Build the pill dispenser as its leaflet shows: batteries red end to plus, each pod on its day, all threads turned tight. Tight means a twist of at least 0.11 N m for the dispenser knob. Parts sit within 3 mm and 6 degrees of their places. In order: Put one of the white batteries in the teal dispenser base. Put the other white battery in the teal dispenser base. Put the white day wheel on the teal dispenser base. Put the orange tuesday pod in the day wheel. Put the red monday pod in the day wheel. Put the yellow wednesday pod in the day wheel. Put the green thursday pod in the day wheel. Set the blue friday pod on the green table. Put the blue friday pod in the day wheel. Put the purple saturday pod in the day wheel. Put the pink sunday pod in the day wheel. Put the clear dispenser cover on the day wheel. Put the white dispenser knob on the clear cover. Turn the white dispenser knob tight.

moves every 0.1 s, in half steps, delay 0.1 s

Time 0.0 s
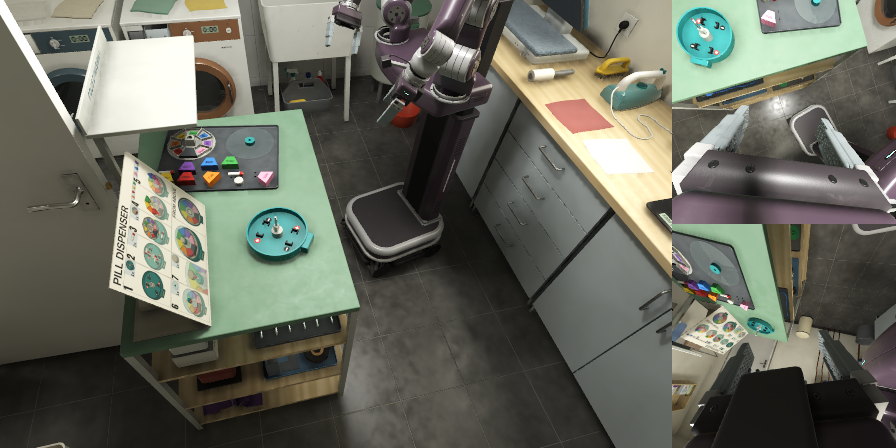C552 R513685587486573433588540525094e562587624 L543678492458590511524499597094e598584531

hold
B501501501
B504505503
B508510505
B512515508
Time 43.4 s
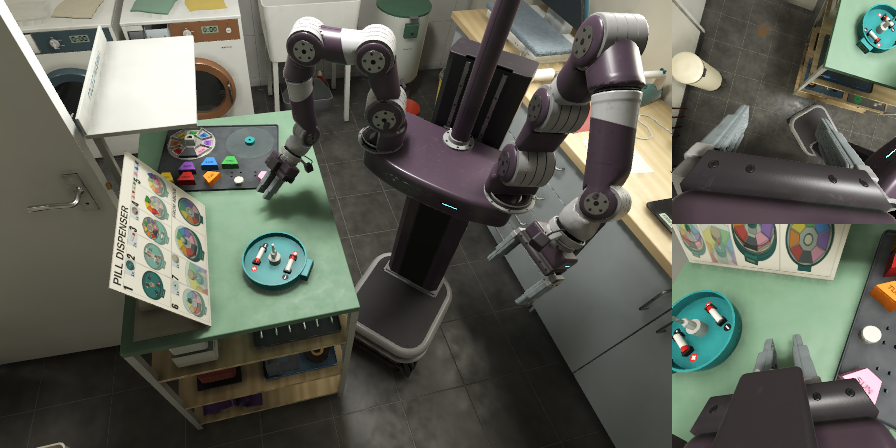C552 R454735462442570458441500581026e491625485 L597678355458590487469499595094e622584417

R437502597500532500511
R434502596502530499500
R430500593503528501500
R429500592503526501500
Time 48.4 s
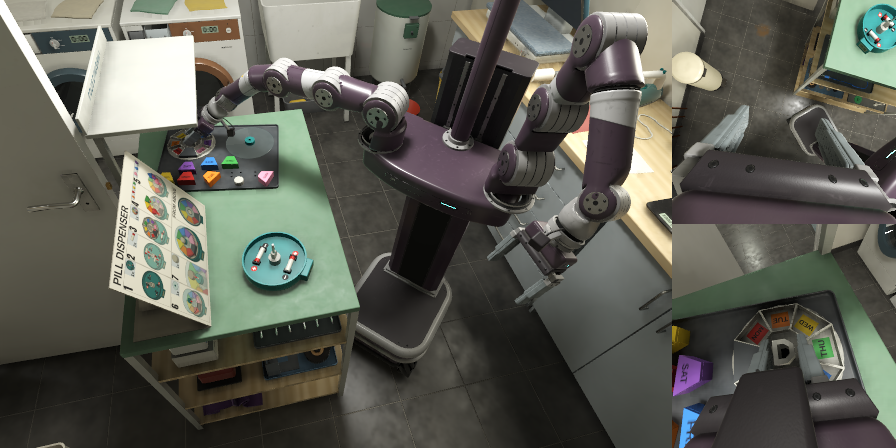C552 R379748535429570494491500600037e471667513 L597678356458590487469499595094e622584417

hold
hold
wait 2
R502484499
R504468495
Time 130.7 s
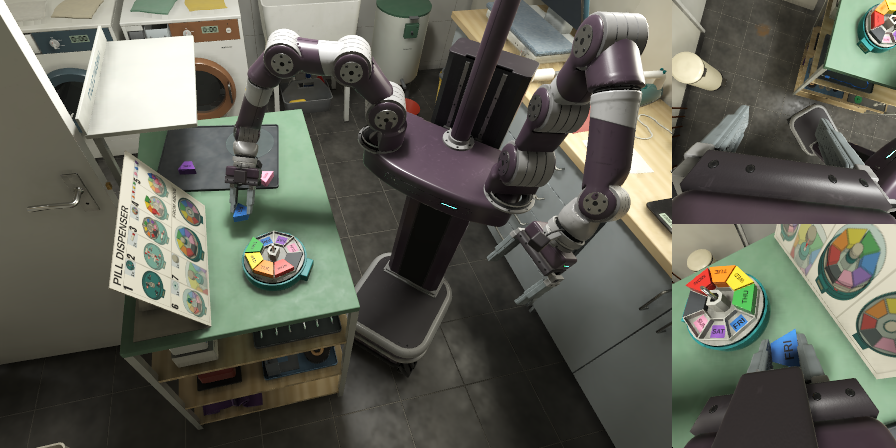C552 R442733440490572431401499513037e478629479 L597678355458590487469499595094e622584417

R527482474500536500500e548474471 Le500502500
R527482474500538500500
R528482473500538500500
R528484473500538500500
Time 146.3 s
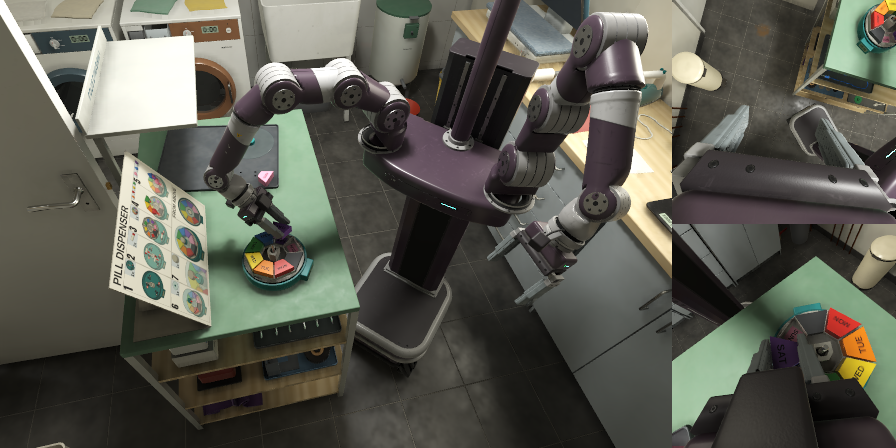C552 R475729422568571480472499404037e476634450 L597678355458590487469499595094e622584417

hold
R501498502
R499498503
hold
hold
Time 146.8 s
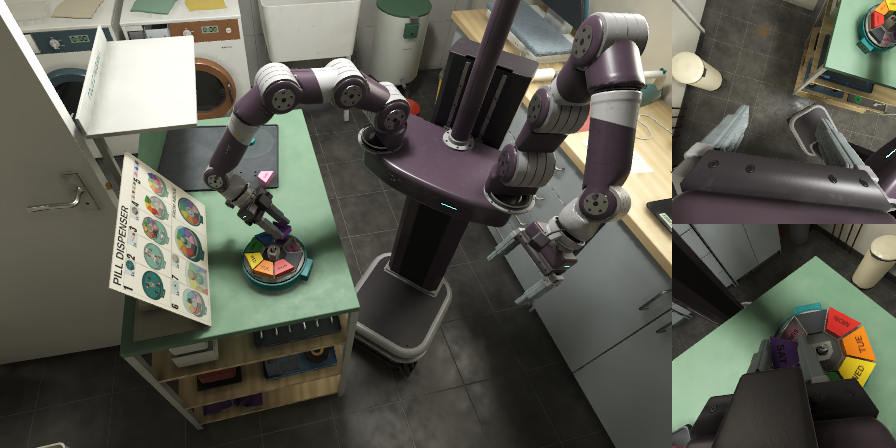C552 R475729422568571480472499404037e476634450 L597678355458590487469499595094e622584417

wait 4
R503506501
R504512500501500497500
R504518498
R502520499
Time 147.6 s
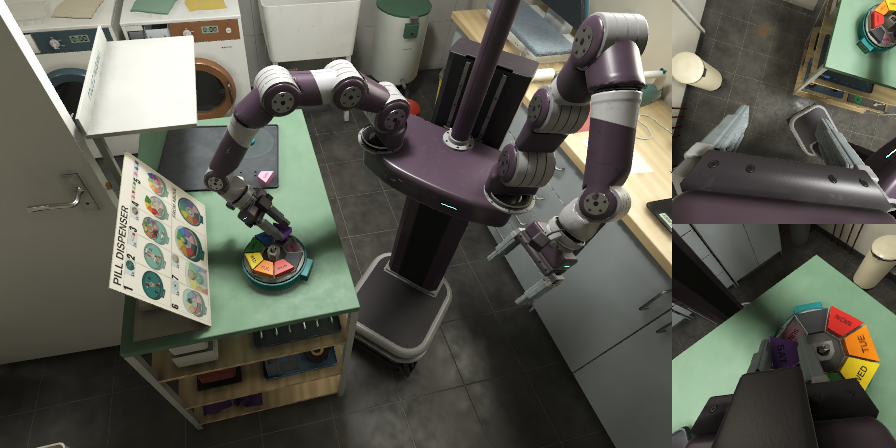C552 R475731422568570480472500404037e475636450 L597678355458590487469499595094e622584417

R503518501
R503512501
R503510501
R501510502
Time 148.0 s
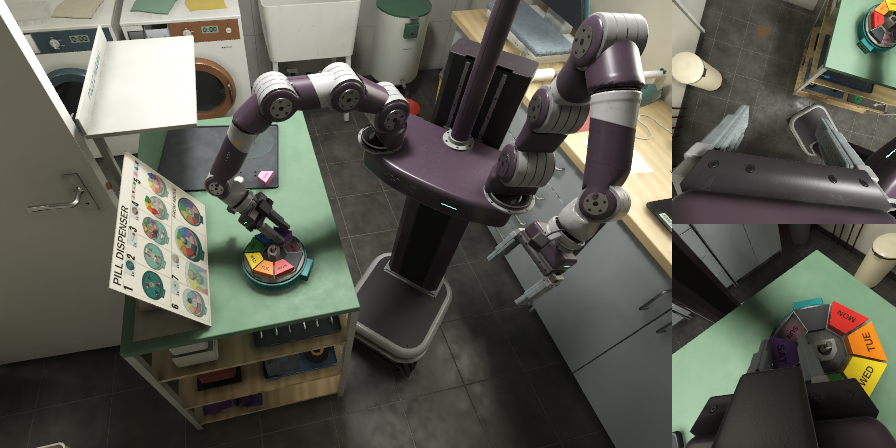C552 R475735422568570480472500404037e474639449 L597678355458590487469499595094e622584417

R501510502
R501510502
hold
hold
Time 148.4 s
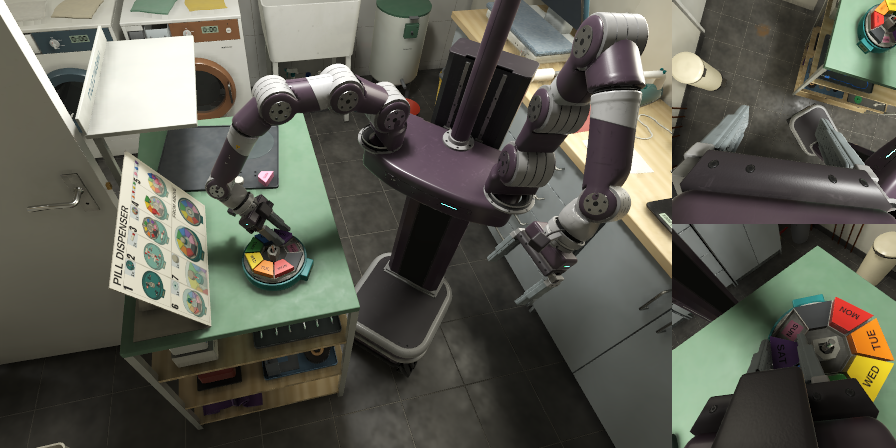C552 R475738422569570480472500404037e474641449 L597678355458590487469499595094e622584417

hold
R503498501500500500510
R503498501500500500507
hold
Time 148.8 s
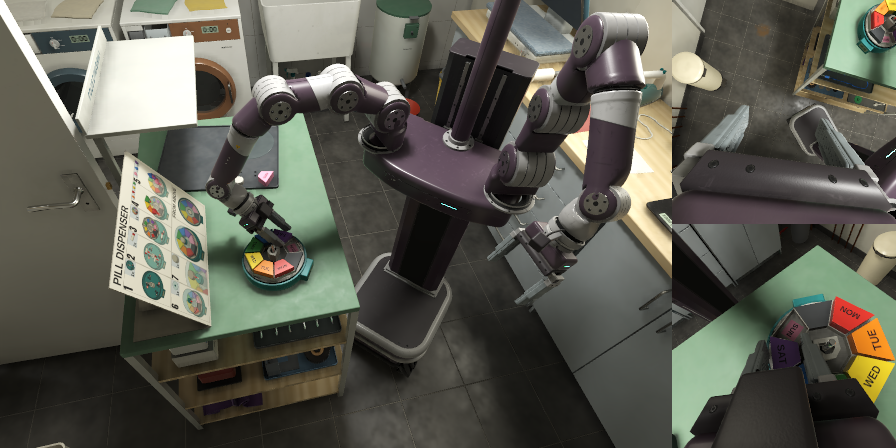C552 R475738422568570480472500404046e473641449 L597678355458590487469499595094e622584417

hold
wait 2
R501484502
R501468502
R500452504500502500500
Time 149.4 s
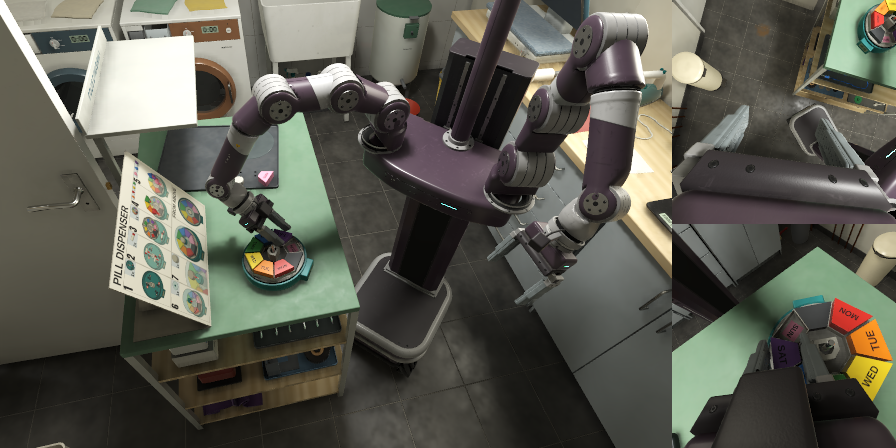C552 R475736422568570480472500404044e474640449 L597678355458590487469499595094e622584417

R500444512500506500500
R494456531501518502500
R488476548501530502500
R483492560500538500500
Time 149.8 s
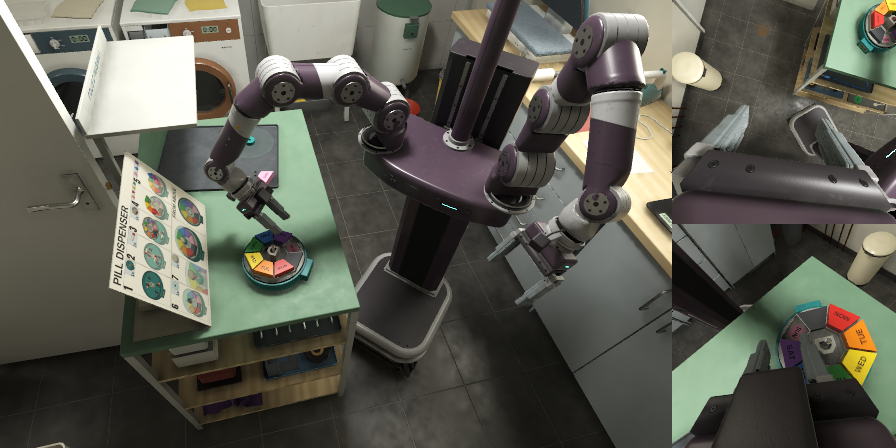C552 R473726427564571472460500408044e476630456 L597678355458590487469499595094e622584417

R481498561500540500500
R483502560501538502500
R484504557501538502500
R484504557501540502500
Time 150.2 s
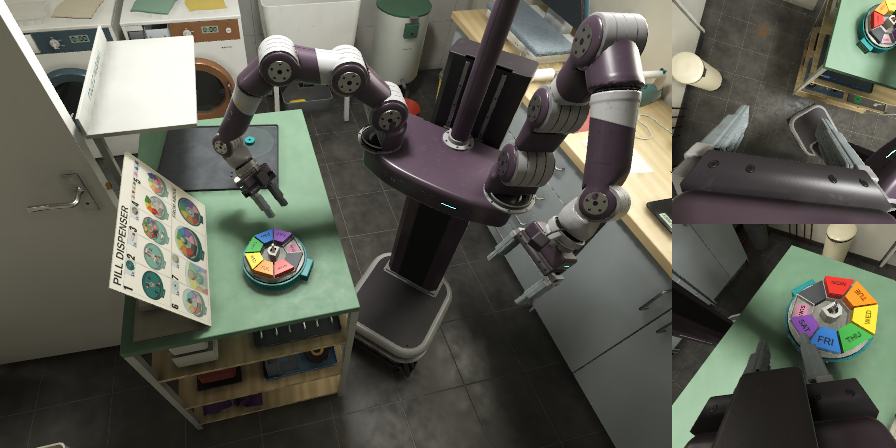C552 R470727438555571456438500421044e475627467 L597678355458590487469499595094e622584417

R484504557503540501500
R485506559503538501500
R483508560503538501500
R484508557501538502500
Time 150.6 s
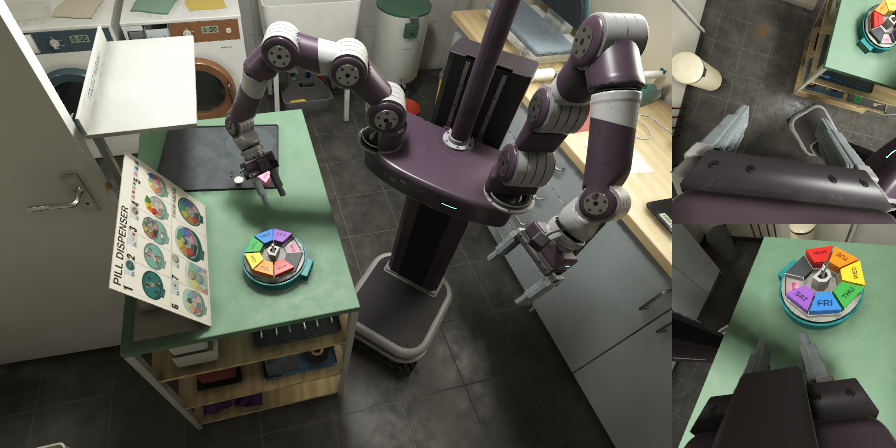C552 R466728451540572443418500443044e476626480 L597678355458590487469499595094e622584417

R484508557503538501508
R482508558503540501500
R482508558503540501500
R484508557503540501500
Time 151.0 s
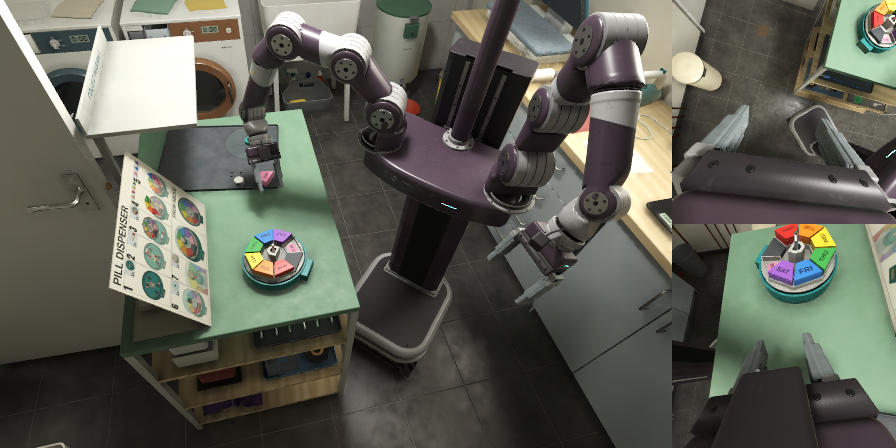C552 R461731465519573434404500472052e479626495 L597678356458590487469499595094e622584417

R484508557502538499500
R482510558502538499500
R480510559503540501500
R481510561503540501500
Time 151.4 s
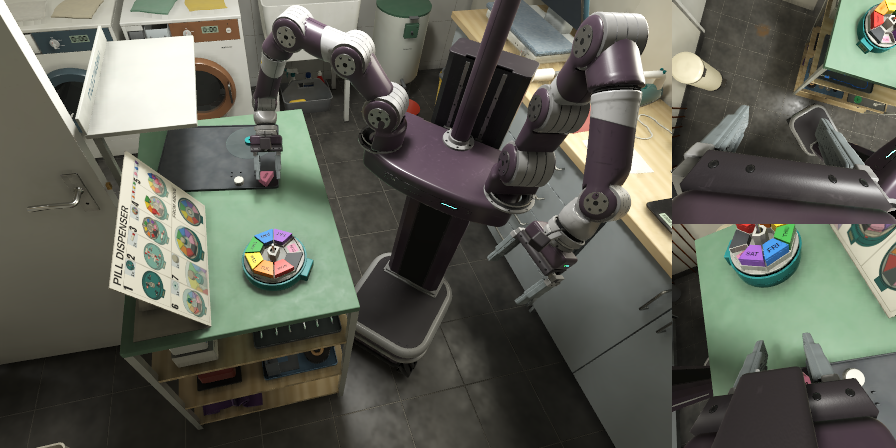C552 R457733477500573432400501501052e482627505 L597678356458590487469499595094e622584417

R483512560503538501500
R482516558503536501500
R483516553503534501500
R488516541502526499500
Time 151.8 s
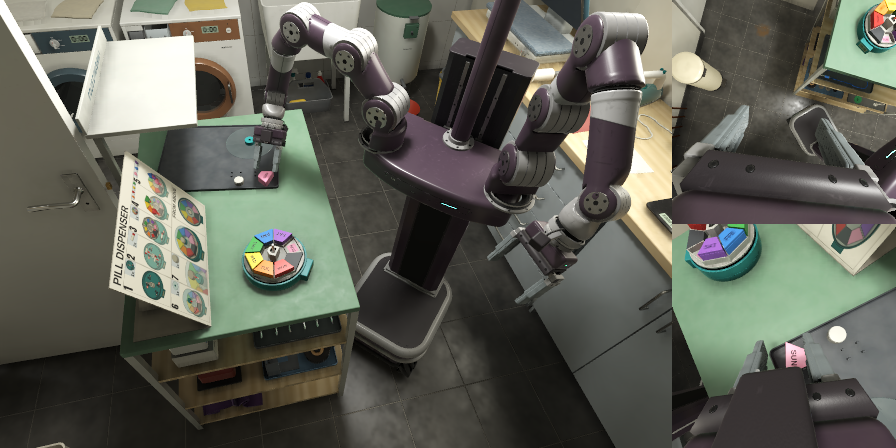C552 R454736490482574435404501527052e486629513 L597678356458590487469499595094e622584417

R493516524500516500500
R497510511
hold
hold
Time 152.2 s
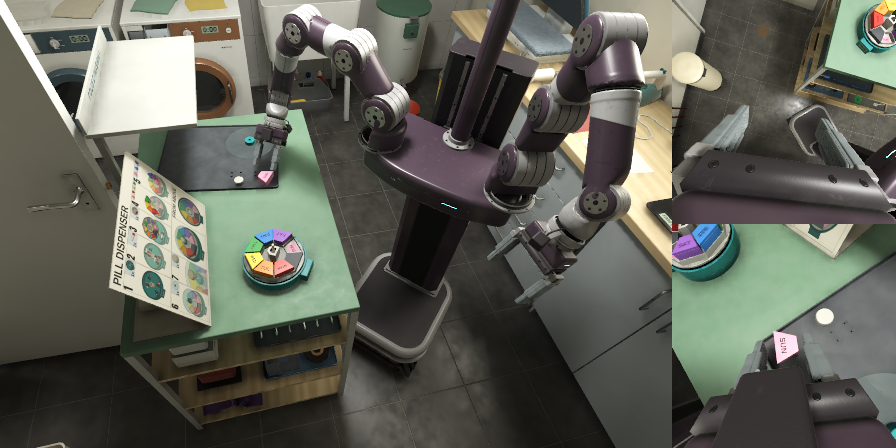C552 R452739493478574436406501534052e486631515 L597678356458590487469499595094e622584417

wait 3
R501496497
hold
R503498496
hold
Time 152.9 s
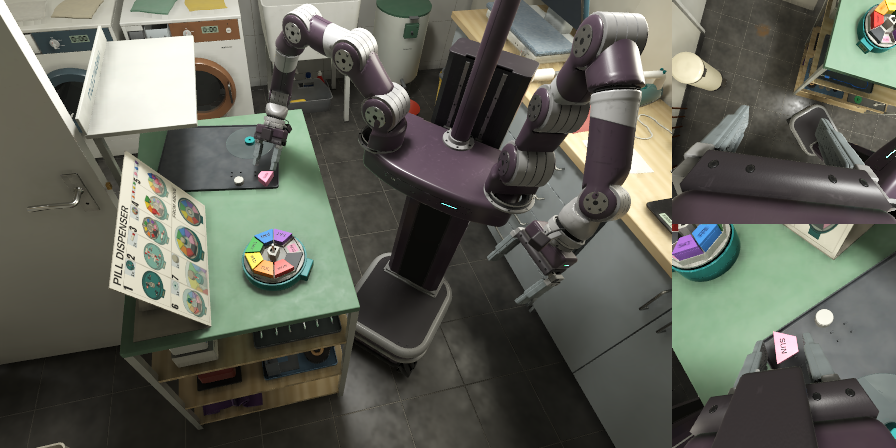C552 R452738493478574437406501534052e486631515 L597678356458590487469499595094e622584417

hold
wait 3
R498502492
R495510487501502502500
R496524484
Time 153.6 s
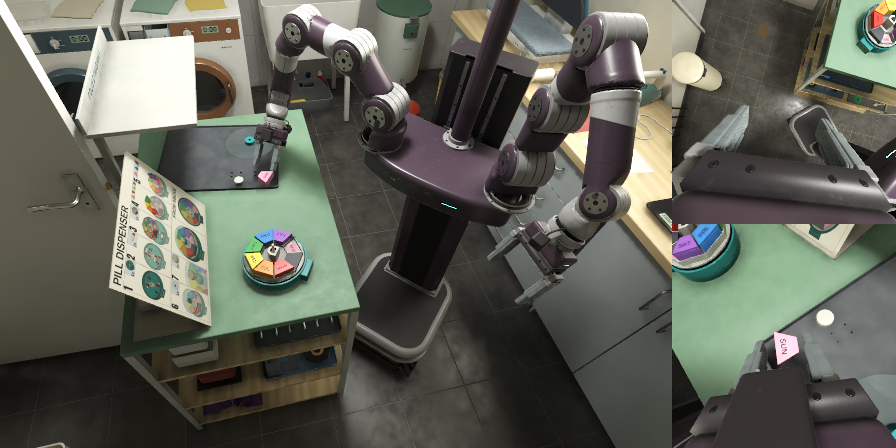C552 R452739492478574437406501534052e486631515 L597678356458590487469499595094e622584417

R498536488
R499534494
R499524498
R502510499
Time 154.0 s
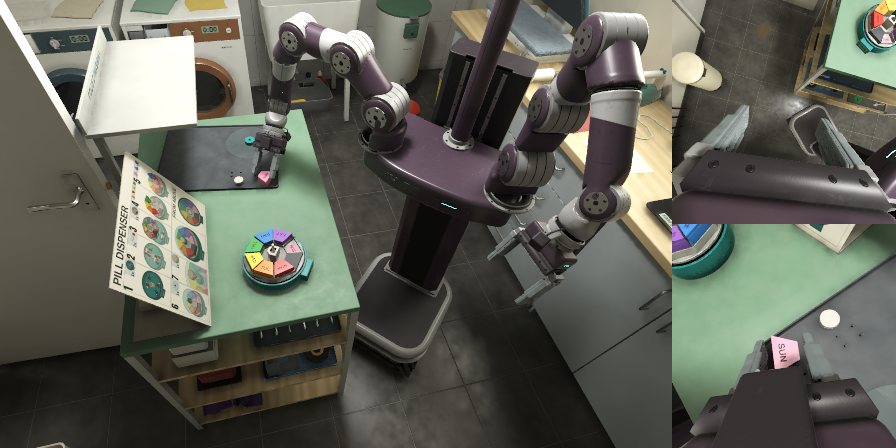C552 R451745490477574437406500535052e484636514 L597678356458590487469499595094e622584417

hold
hold
hold
R502498499500500500460
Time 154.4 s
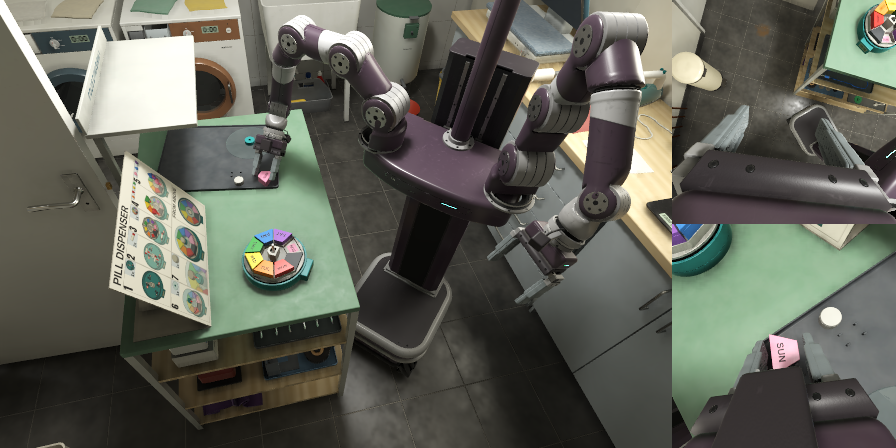C552 R451747490477574437406500535052e483638515 L597678356458590487469499595094e622584417

R502498499500500500460
R502498499500500500462
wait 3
R502488499
R504474498
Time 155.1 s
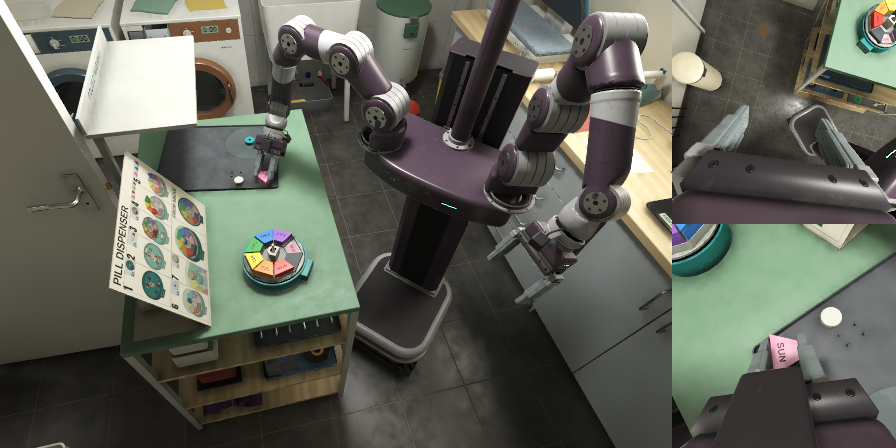C552 R451746490477574437406500535037e483637514 L597678356458590487469499595094e622584417

R508460486500496500500
R513452470500492500500
R521456447500486500500
R529466432498480501500
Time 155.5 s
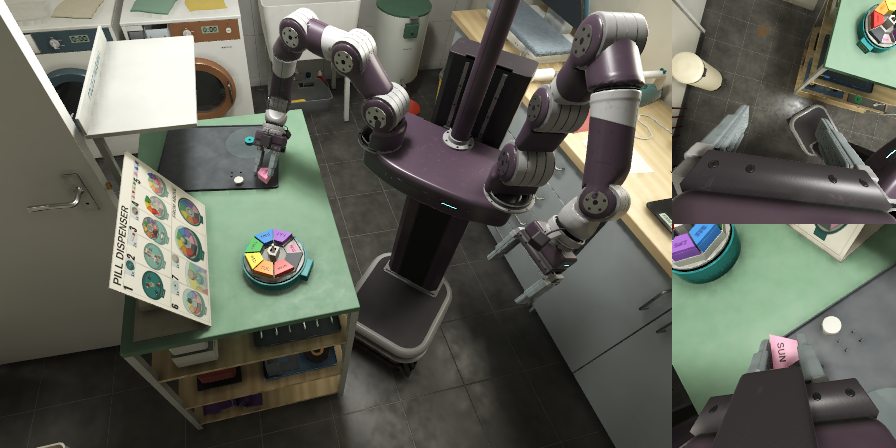C552 R452740487478574437405500533037e485631512 L597678356458590487469499595094e622584417

R533472420498476501500
R536476416500474500500
R537478411500470500500
R540478407498468501500
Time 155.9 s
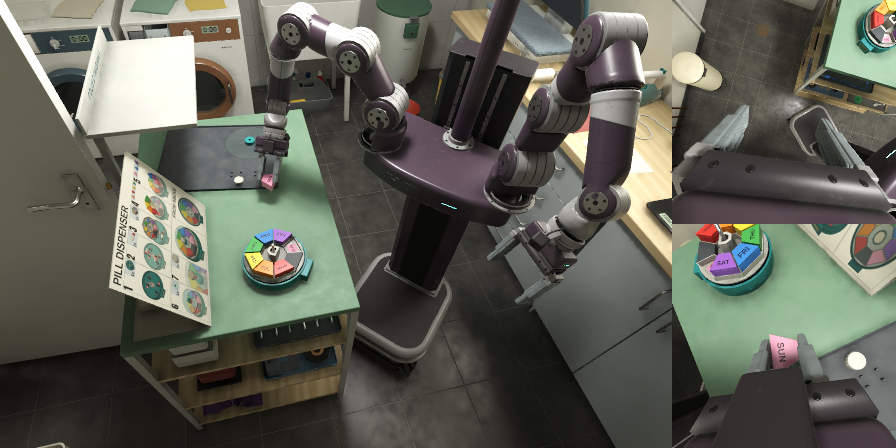C552 R459733469490575434401499515037e484623498 L597678356458590487469499595094e622584417

R541478404497466499500
R541480404499466498500
R540480403500466500500
R541480404498466501500
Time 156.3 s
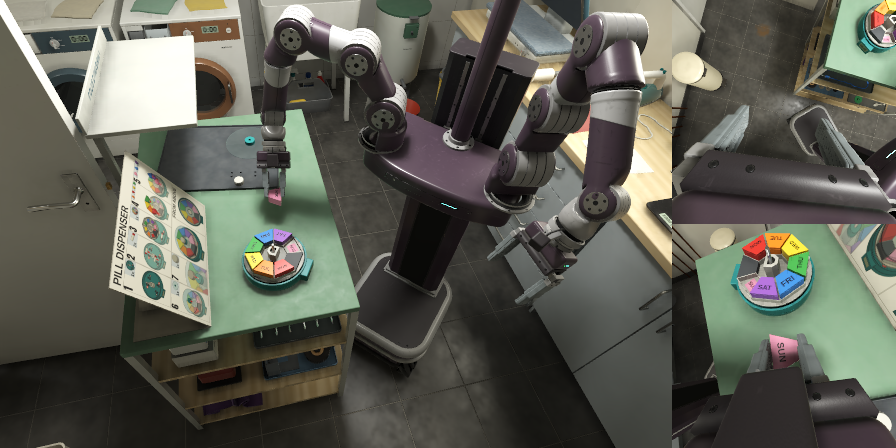C552 R467729449506575434400500491037e484619483 L597678356458590487469499595094e622584417

R542482406498466501500
R541484409497468499500
R537486411497470499500
R534492417498472501500
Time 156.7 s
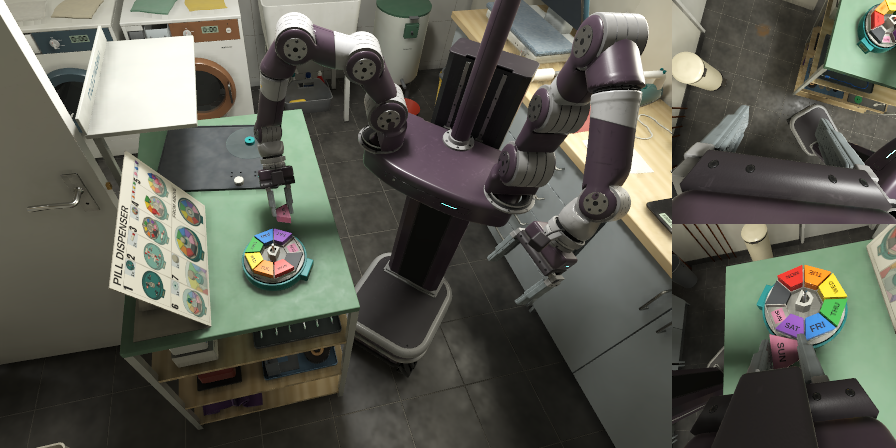C552 R474726431520575437405500470037e485617471 L597678355458590487469499595094e622584417

R531502424498476501500
R528512434500480500500
R517520461500488500500
R507522487
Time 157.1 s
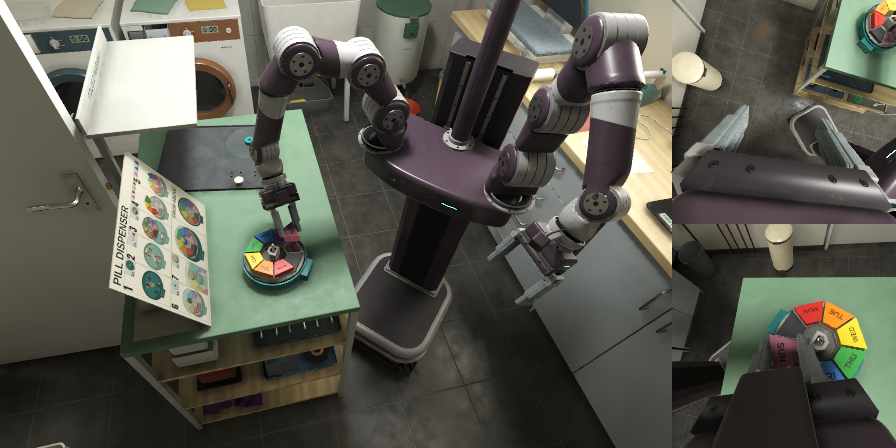C552 R481727415531575441412500453037e486618457 L597678355458590487469499595094e622584417

R500514500
R499504503
hold
hold
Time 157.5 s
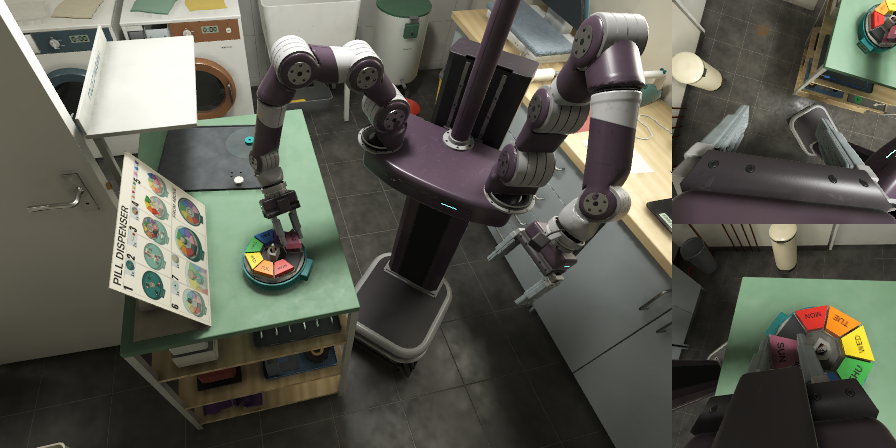C552 R481730413532575442412500452037e485621455 L597678355458590487469499595094e622584417

hold
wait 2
R502500504
hold
hold
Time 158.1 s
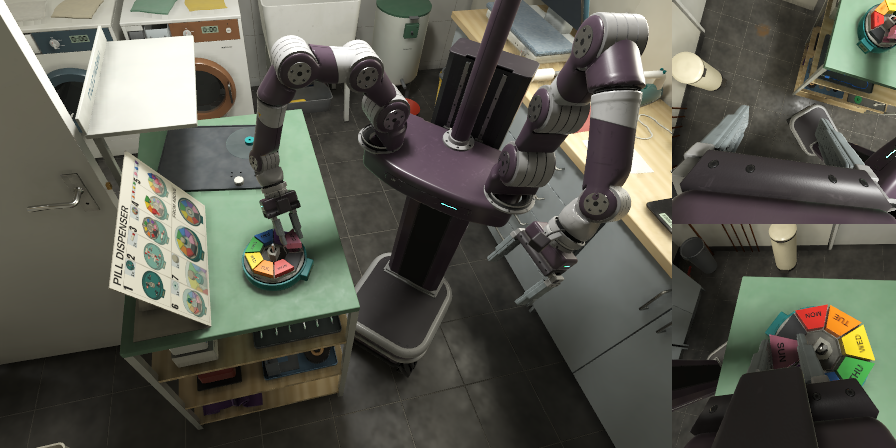C552 R481730414532575442412500452037e485621456 L597678355458590487469499595094e622584417

R501498502
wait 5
R501508502
R502516504499500498500
R501520502
R501518502
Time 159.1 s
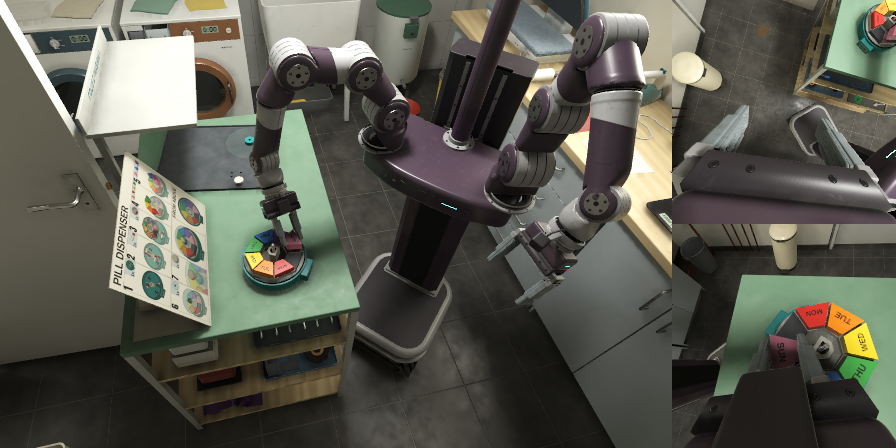C552 R481733414533574441412500452037e483624455 L597678355458590487469499595094e622584417

R501516502
R501514502
R503512501
R503512501
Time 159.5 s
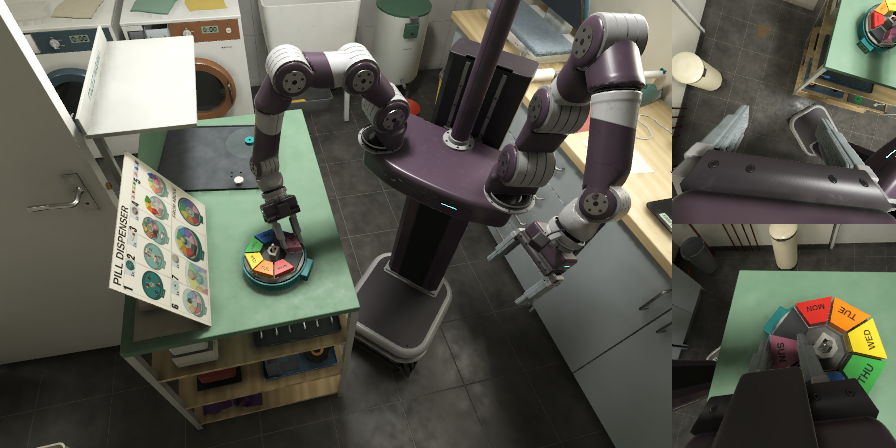C552 R481736414533574441412500452037e482627455 L597678355458590487469499595094e622584417

hold
hold
hold
hold
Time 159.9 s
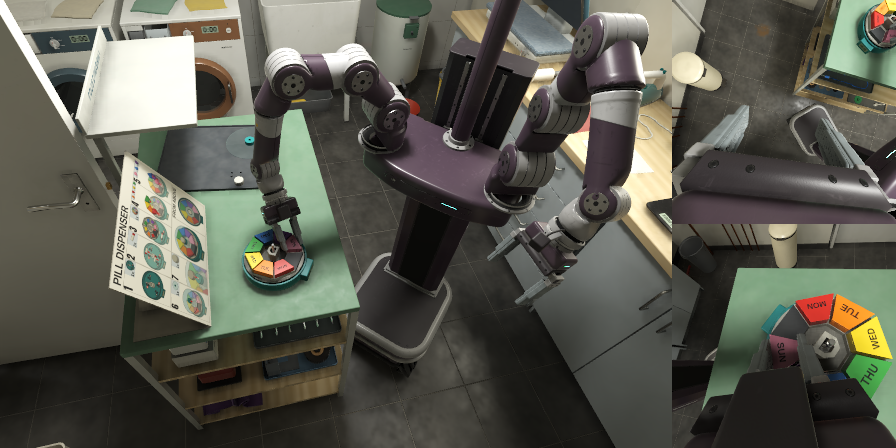C552 R481738414532574441412500452037e481628455 L597678355458590487469499595094e622584417

R501500502500500500510
R501500502500500500507
hold
hold
